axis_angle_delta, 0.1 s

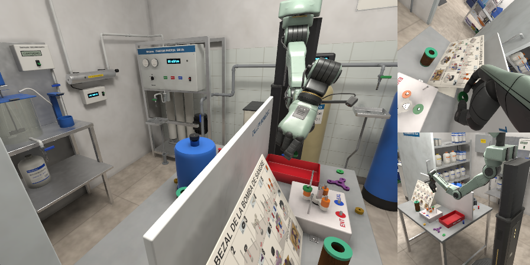R 755 87 256, -20 -15 -97, 95 -28 -15, 12, tips 23 34 129, 24 77 130, 8 54 78, -13 51 69. Base. Camera 1379 107 576, -80 -46 -38, -48 88 -5

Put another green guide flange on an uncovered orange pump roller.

position: -0.2 3.9 -3.6; rotation: 0.30 -0.55 -0.78 6.4; gripper: 0.0; thumb: 0.0 0.2 -0.1; index: 0.0 -0.3 -0.1; middle: 0.0 -0.1 0.1; ring: 0.0 0.0 0.0
base: 0.0 0.0 0.0
